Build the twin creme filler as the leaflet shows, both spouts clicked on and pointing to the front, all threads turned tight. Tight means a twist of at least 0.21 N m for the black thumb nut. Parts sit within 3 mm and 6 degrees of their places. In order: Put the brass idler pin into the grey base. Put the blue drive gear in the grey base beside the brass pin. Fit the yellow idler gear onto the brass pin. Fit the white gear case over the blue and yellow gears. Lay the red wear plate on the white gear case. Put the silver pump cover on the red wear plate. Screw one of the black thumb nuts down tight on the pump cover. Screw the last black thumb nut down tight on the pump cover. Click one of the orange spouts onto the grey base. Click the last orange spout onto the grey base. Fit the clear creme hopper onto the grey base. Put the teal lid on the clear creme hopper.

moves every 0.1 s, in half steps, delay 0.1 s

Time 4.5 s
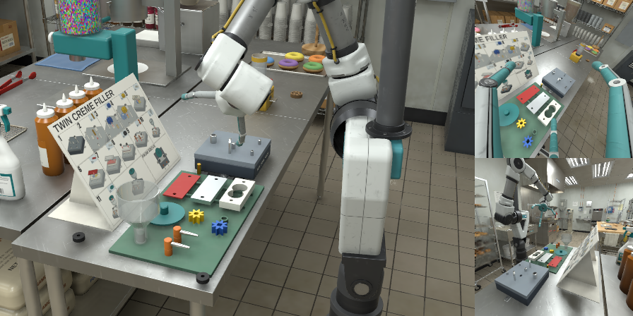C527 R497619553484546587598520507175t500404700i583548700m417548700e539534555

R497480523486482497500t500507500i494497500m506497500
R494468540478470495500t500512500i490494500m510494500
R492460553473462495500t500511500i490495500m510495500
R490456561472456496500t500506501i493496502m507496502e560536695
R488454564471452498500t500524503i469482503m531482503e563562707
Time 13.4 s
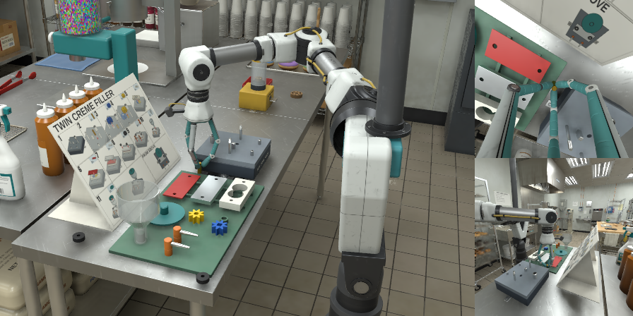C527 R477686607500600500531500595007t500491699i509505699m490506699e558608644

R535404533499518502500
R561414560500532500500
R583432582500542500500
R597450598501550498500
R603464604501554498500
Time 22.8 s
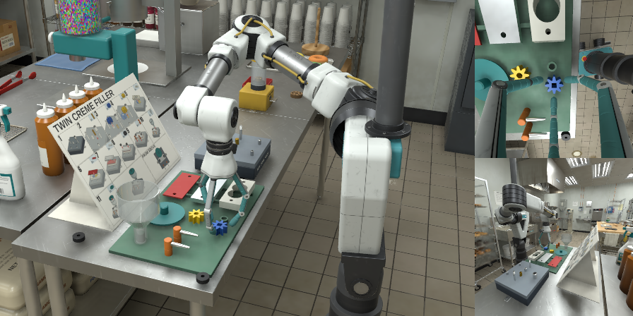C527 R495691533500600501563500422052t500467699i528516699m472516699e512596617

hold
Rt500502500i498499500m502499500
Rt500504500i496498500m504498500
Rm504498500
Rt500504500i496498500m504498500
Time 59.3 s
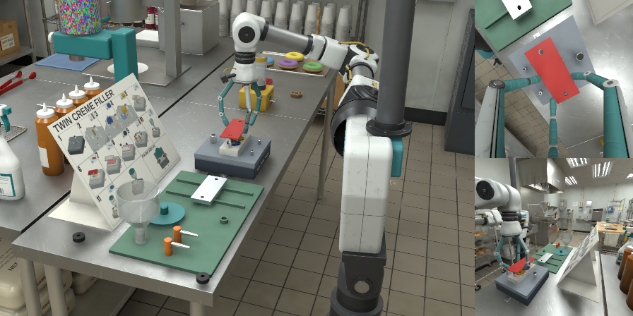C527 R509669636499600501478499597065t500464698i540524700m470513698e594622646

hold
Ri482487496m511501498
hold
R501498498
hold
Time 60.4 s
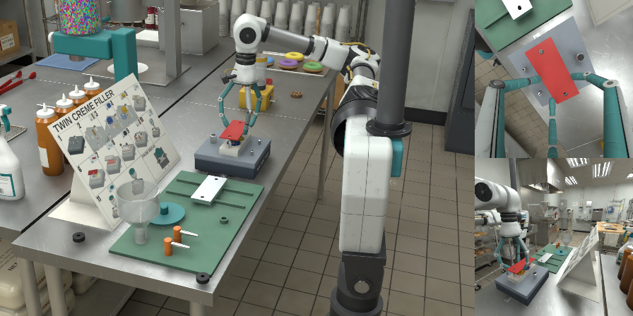C527 R509671636497600500477500597064t500464698i541523700m470513698e596622645

R502512496
R501512498
R501514498e504510497
R501512498t500508498i481486496m505502499e504510497
R502512496e504508497
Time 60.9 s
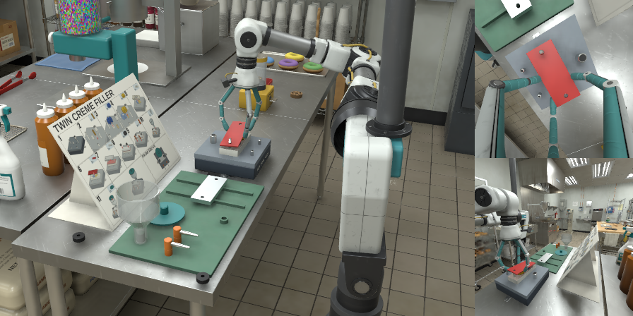C527 R509674636497600499477500597062t500464698i541523700m475513698e596624645

R501512498e506504497
R501514498i482486497m503501500e505506496
R501496498t500507499m502500500e502504501
Rt500513499i481492497m511492498
R502484496t500512499i485495498m512491497
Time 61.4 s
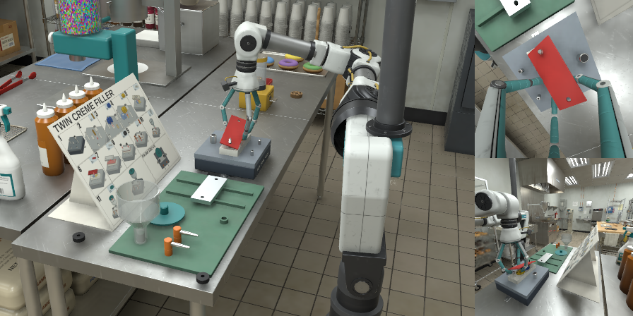C527 R509675636497600499476500597040t500470697i524511697m480513697e597624645

Rt500513499i486495498m511493498
Rt500514498i486493498m507496499
Ri486493497
Ri487493497m502499499
Rt500503499i494497499m494504502
Rt500494500i504503501m484510503
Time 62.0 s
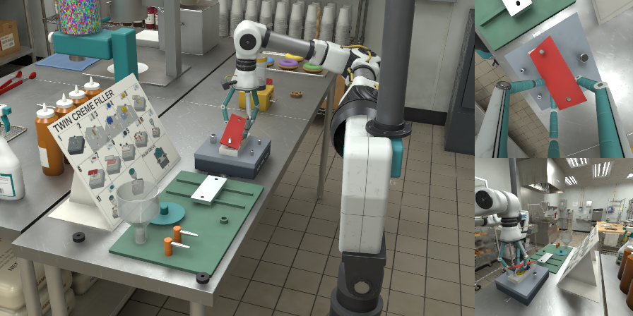C527 R509675636498600499476500597027t500475698i522512698m490505695e596624645

Rt500490501i508506502m480512504
Rt500491501i508506501
Rt500493501i506504501
R502498496500500500500
Rt500501500i500499500
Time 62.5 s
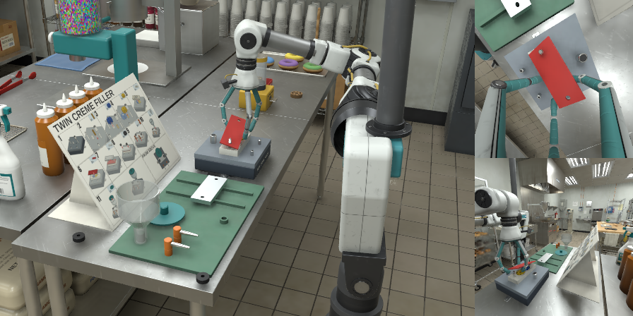C527 R509674636497600499476500597059t500463700i532519700m470518699e596624645

Rt500499500i501500500m497501500
hold
hold
hold
Rt500497500i503502500m497502500
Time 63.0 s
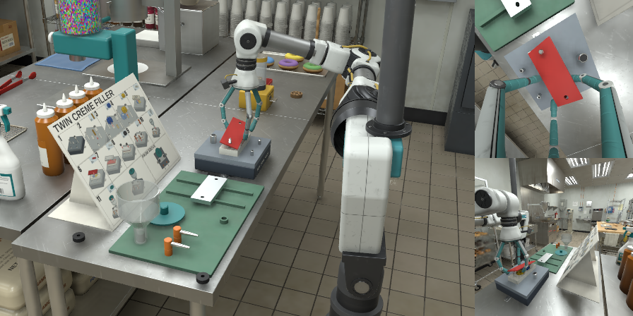C527 R509674636497600499476500597063t500462700i533519700m467519699e596624645

hold
hold
Rt500499500
Rt500496500i503502500m497502500
hold
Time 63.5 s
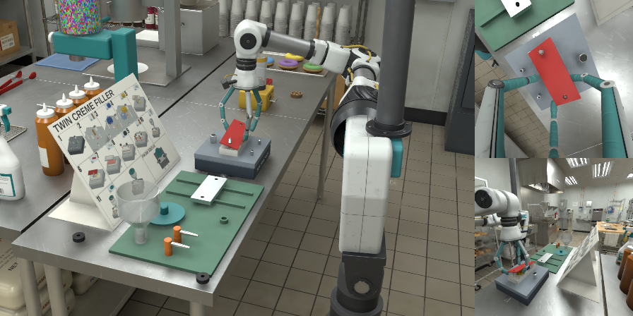C527 R509674636497600499476500597069t500459700i536521700m464520699e596624645

hold
hold
Rt500497500i503501500m497502500
hold
hold
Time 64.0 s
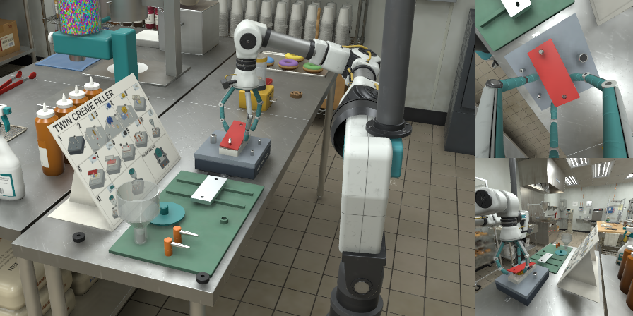C527 R509674636497600499476500597079t500454700i540523700m460523699e596624645

hold
Rt500497500i503502500m497502500
hold
hold
Rt500499500
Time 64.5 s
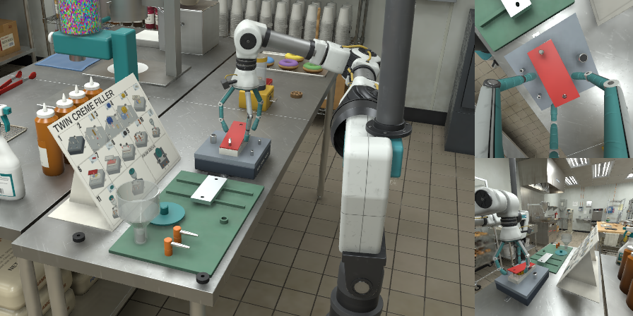C527 R509674636497600499476500597090t500448700i544525700m456526699e596624645

Rt500497500i502501500m498501500
hold
hold
hold
hold
hold
hold
hold
R502496496
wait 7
R499496490505502498500t500497500i503502500m497502500
R497496485511502497500
R494498478515502494500
R494498478517504493500m499500500
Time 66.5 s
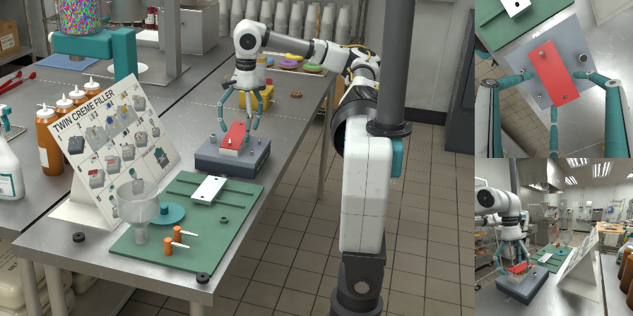C527 R508674635498600503477497597097t500445700i547527700m453528699e594623646

R494498478518504492500
R494498478518504492500
R492498477517504493500
R494498478517504493500
R494498478517504493500
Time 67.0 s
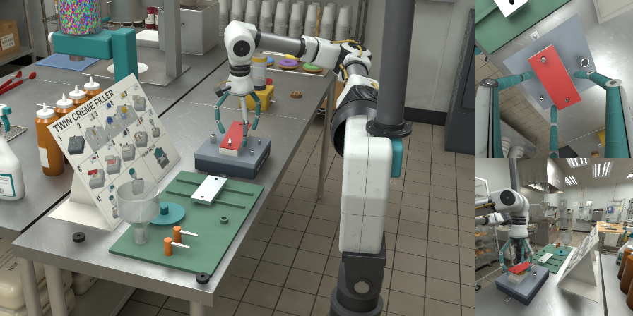C527 R507674632504599515479486597097t500445700i548528700m452527699e587619647

R495498479517502493500
R495498484
R499498490
hold
Rt500503500i498499500m503499500
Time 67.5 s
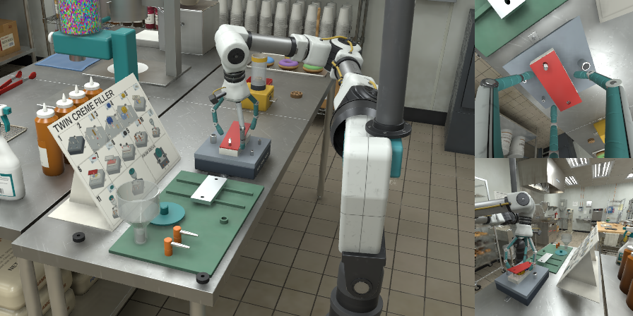C527 R506674630508597523480479596097t500445700i548528700m452527699e581617647

Rt500508500i493496500m508496500
Rt500512500i490494500m511494500
Rt500512500i490494500m510494500
Rt500512500i490494500m510494500
Rt500502499i496498499m503498499
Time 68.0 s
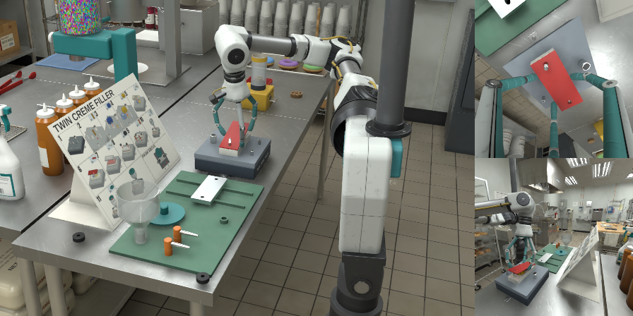C527 R506674630508597523480479596076t500456700i540523700m463521699e581617647

Rt500506499i489494498m508496499
Rt500512497i482490496m514493497
Rt500513498i481489496m516492497
hold
hold
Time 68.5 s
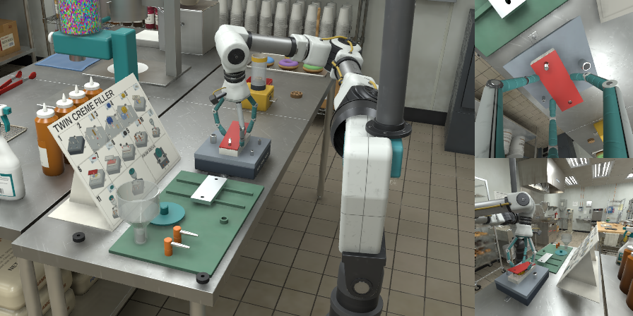C527 R506675630508597523479479596067t500460699i539523699m469514698e581617647

Rm511498498
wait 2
R502496496
R504494497498500504500
R504492497495500504500
R504490500493500505500
R504488502488502505500
R504488502485502506500
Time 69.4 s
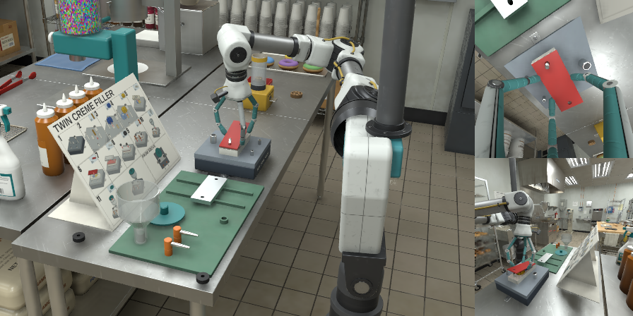C527 R507674630506598520479481596066t500461699i539524699m469512698e584618647

R504488502485500506500
R504490502485500506500
R502490501486500504500
R502490501488500505500m511500499
R502492501491500504500
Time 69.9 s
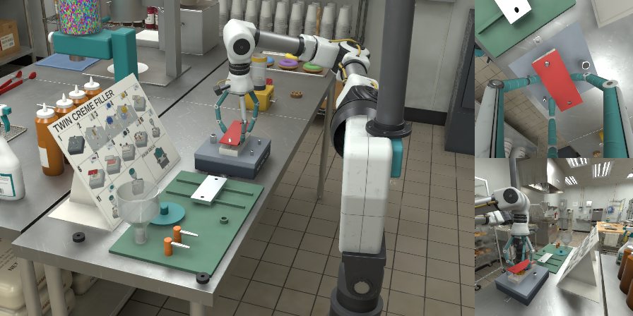C527 R507672630502599510480491598065t500462698i539524699m469512698e588620646

R503494499494500503500
Rm512501498
R501496498
hold
hold
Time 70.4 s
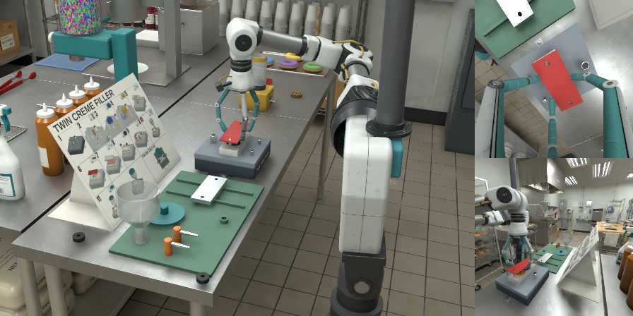C527 R507672630501600506480494598065t500462698i540524699m470513698e590620646

R501496498500500500500
R501496498498498499500
R501496498498496499500
R501498498
R503498499
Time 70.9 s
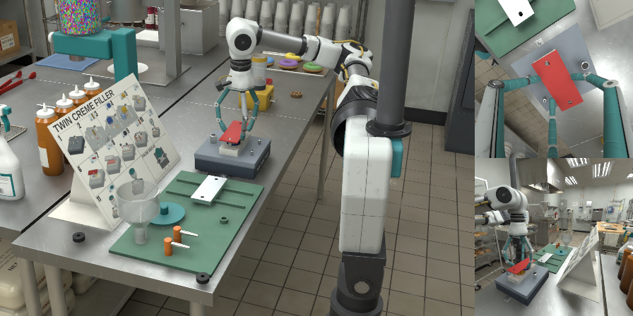C527 R507672630501600506478495597065t500462698i540524699m470513698e590620646

R503500499497500501500
R503500499495500502500
R503502499494500503500
R503502499494500503500
R503502499491500504500
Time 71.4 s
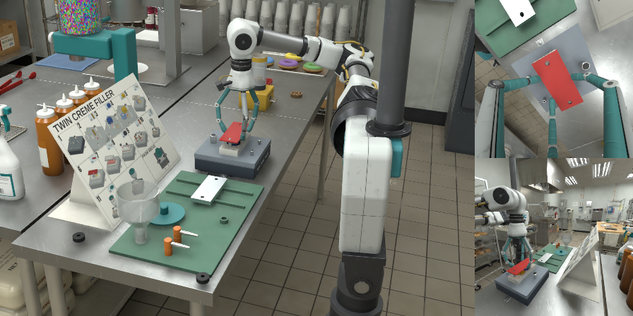C527 R507672631500600502478498598065t500463698i540524699m470513698e591621646

R503502499
Rm512501498
hold
hold
hold
R502502496
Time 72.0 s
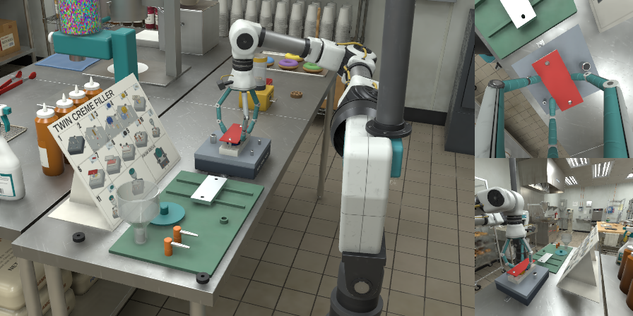C527 R507673631499600499478500598065t500463698i540524699m470513698e593622646

R502506496
R502510496t500506499i480489497m513502498
R502512496
R502512496
R502512496
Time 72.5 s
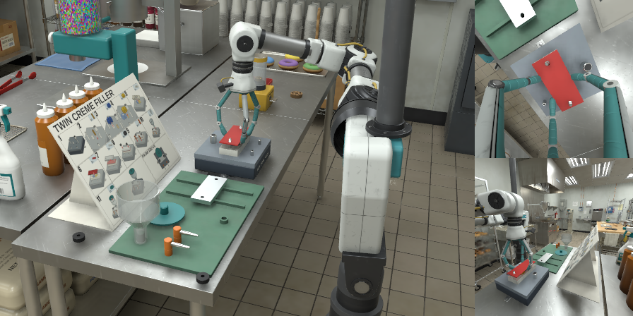C527 R507675630499600499478500598065t500463698i540525699m470514698e593622646

R501512498
R501512498
R501512498
R502512496
hold
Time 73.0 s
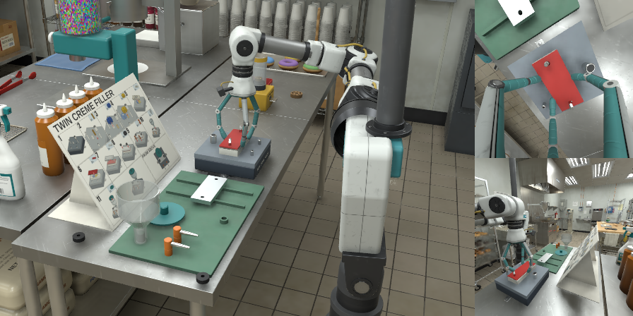C527 R507678631499600499478500598065t500463698i540525700m470514698e594623646

hold
R501496498
hold
Ri479489497
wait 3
Rt500504499i486492498m509501498
Rt500501500i496498500m503500500
Rt500499500i501500500m499500500
Rt500499500i501501500m499501500
Rt500498500i501501500m499502500
Rt500498500i501501500m498502500
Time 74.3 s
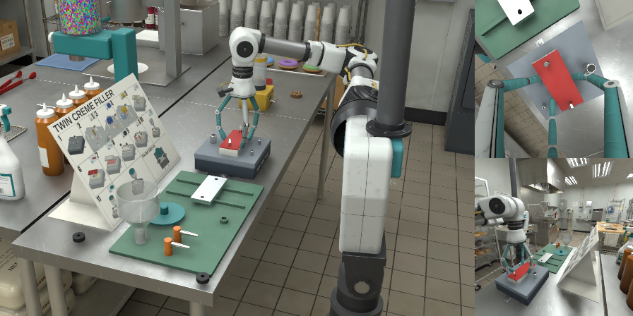C527 R507679631499600499478500598070t500461698i542526700m468514698e594623646

Rt500492500i505503500m493506500
Rt500485501i509504500m484513501
R502498496t500489501i507502500m488510501
Ri502500500
Ri498498500m500501500
Ri497498500
Ri496498500
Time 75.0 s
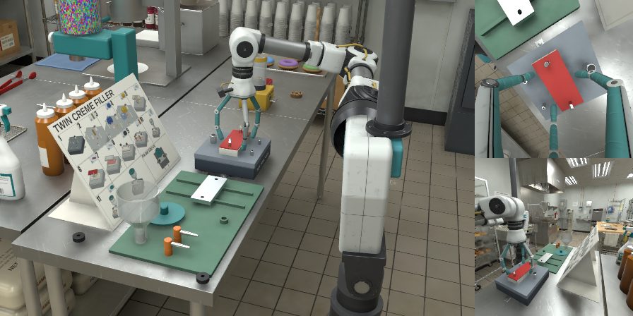C527 R507679631499600499478500598095t500447699i549528700m455526699e594623646

hold
Ri498499500
hold
Ri501500500m499500500
R500480496500502500500i501500500
R499456490500504500500
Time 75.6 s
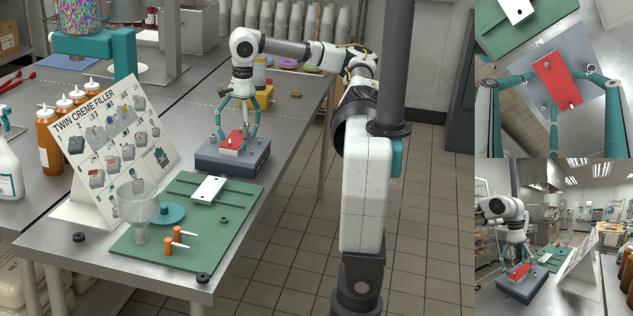C527 R507678630499600499478500598093t500447699i546526700m454526699e594623646

R484448462500522500500t500498500i502501500m498502500
R466460420500546500500
R450484379499570497500t500498500
R437504356499582497500
R434516346499588497500
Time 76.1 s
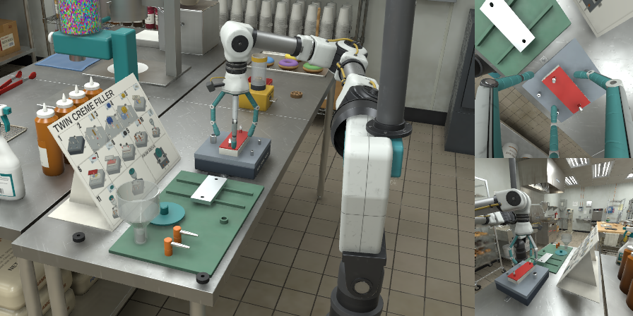C527 R500672615500600499511501599097t500445699i548527700m452528699e581617647

R435522344500590500500e374460488
R437524345500592500500e368458478
R436524349500590500500
R449532376500574500500
R465538413499552502500
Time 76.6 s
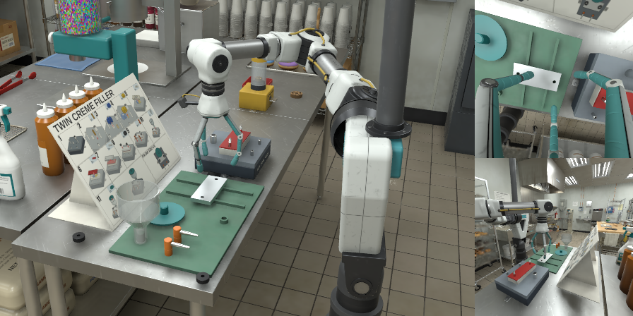C527 R486678585500600500566499575097t500445699i548527700m452528699e552609643

R485536453497530501500
R495526479
hold
R499506497
hold
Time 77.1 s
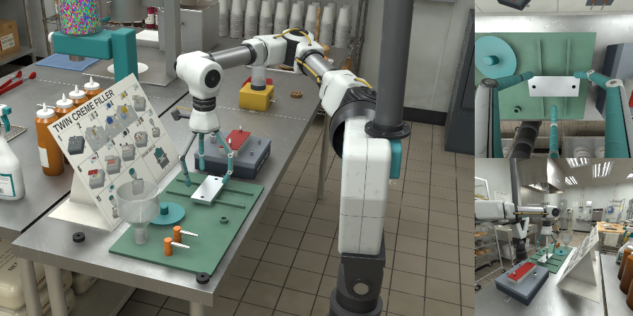C527 R483683579500600499575500566097t500445699i548527700m452528699e547609641

hold
hold
R502516496502500501500
R504532497
R504542497
R504538497
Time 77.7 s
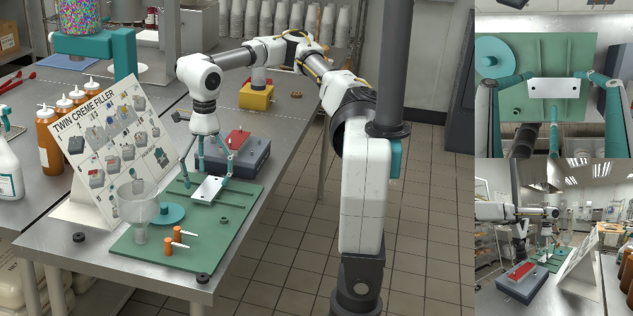C527 R483687579500600500575500566097t500445699i548527700m452528699e546611641

R502526496
hold
hold
Rt500503500i498499500m502498500
Rt500509500i493496500m507495500
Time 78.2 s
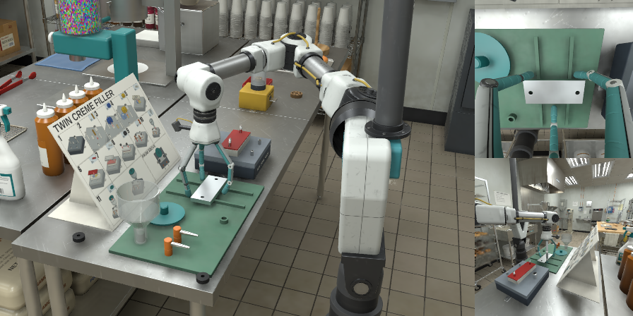C527 R483691579500600500575500566097t500445699i548527700m452528699e546612641

Rt500512500i490494500m510494500
Rt500512500i490494500m511494500
Rt500512500i489494500m511494500
Rt500502500i497499500m504498500
Rt500506499i490496498m513492498
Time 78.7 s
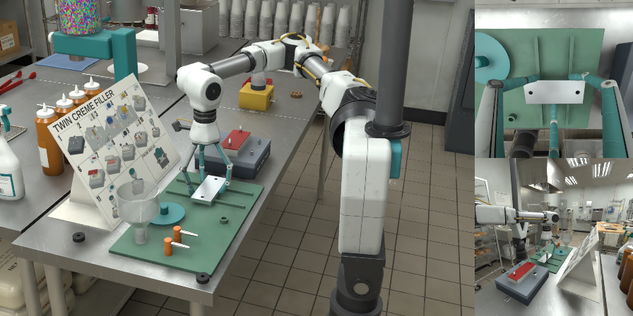C527 R483691579500600500575500566072t500460700i536519700m460523700e546612641

Rt500512497i482493496m522486495
Rt500515497i480493496m525484495
Ri483498497m525484494
Rt500510498i485502497m522485495
Ri485504497
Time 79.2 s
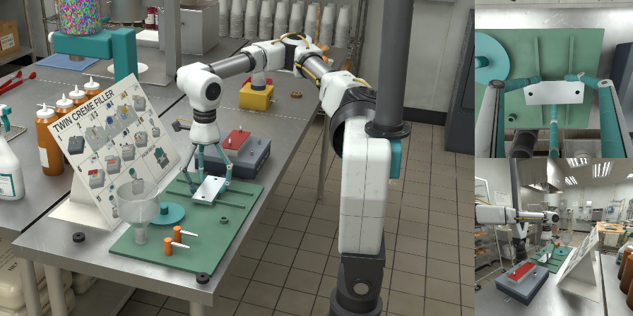C527 R483691579500600500575500566065t500464698i531514698m460523700e546612641

Ri485504498
hold
hold
R503470499t499506499i488504498m522485496
R503440504i490495498m522489497e513480500
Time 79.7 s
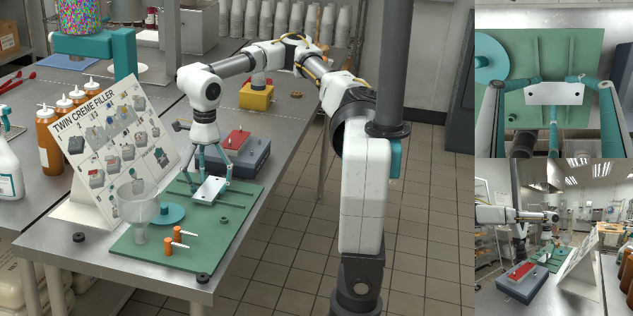C527 R483691579500600500575500566065t500465698i530516698m458523699e546612641

R508406518t500505499i492496498m521489497e528472504
R514386537m520490497e548474512
R525388571i491501498m517489497e570488518
R533402602t500504500i491503499e592500523
R541424629i492503499m516489497
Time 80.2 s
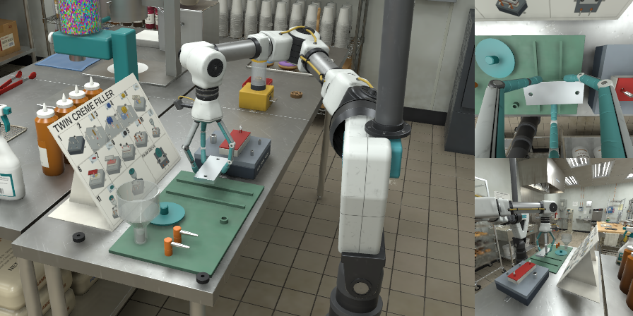C527 R486673587500600500575500566064t500465698i530513698m459524700e556608644

R547440644i492503499
R549450652
R549456652
R548474647i493503499
R544494633
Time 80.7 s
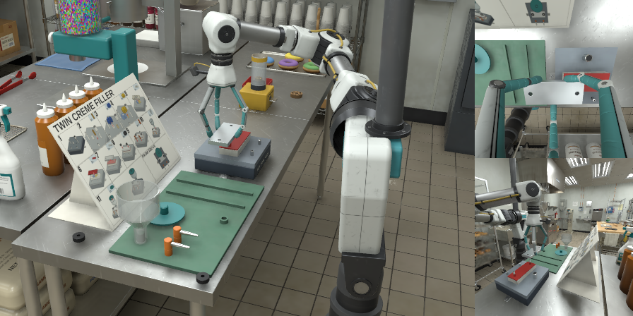C527 R495662617499600499575501566065t500465698i530514698m458523700e577614647

R532520595
R519538553i492504499m516489497
R507536520
R501522503
R502508496
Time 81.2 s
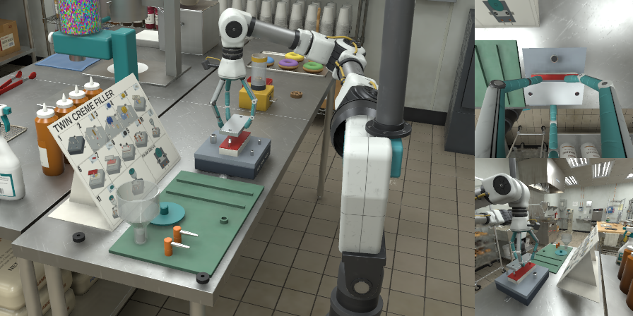C527 R500667633500600500575501566065t500465698i529515698m457523699e585618647

R502502496
hold
hold
hold
R502496496500498500500
R502498496499498497500
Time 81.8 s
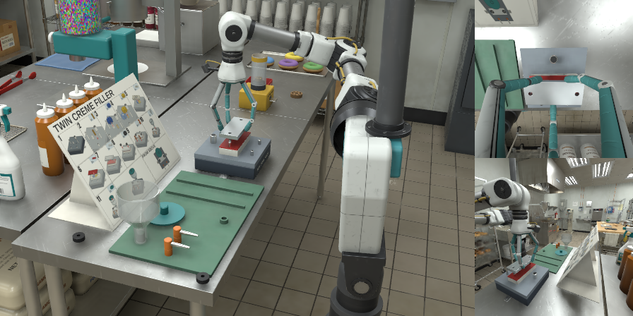C527 R500668633500600500575500566065t500465698i529515698m457523699e585618647

R502502496
R502506496499498497500
R502508496
R502508496
R502510496
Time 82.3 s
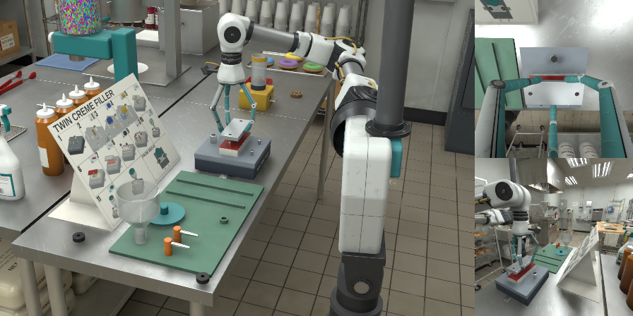C527 R500670633501600499574500567065t500465698i529515698m457523699e584618647

R502510496
R502510496
R502508496
R501508498
R501508498t500503499i495498499m518491497
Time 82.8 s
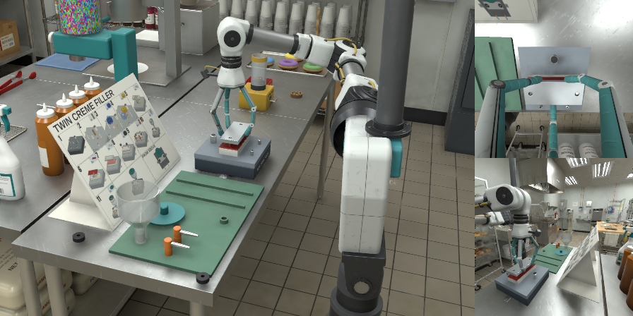C527 R500672633501600499574499567065t500465698i529515698m457523699e585619647

R501510498
R502510496
R502510496i494501500m517491498
R502508496
R502508496
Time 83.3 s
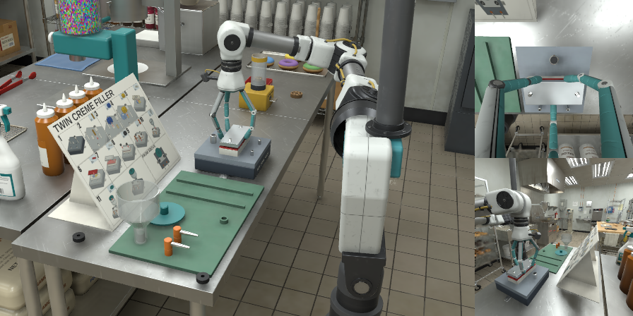C527 R500675633501600499574499567065t500464698i530514698m458523699e585619647

hold
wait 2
R501500498t500503500i495501499m512492499
Rt500501500i498500500m504497500
Rt500499500i501500500m499500500
R502500496t500498500i502501500m499501500
